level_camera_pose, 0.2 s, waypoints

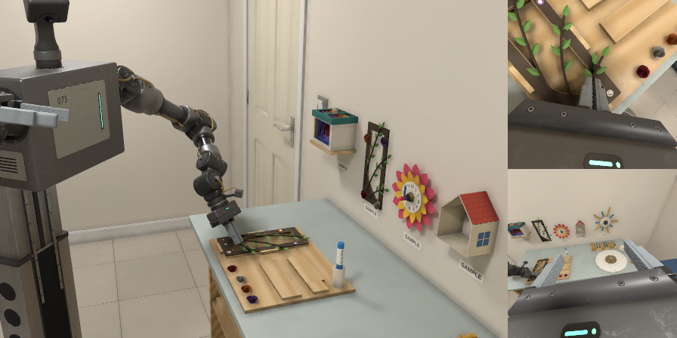R -310 165 719, 96 19 21, 24 -15 -96, 110. L -50 719 1367, 47 83 -31, -54 0 -84, 3. Base. Camera 770, 0 33 94, 100 0 0
R423541430596519521524485404110 L487680592547583469446500416003 B500500500

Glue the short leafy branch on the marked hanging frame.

L487681592547583469446500416000
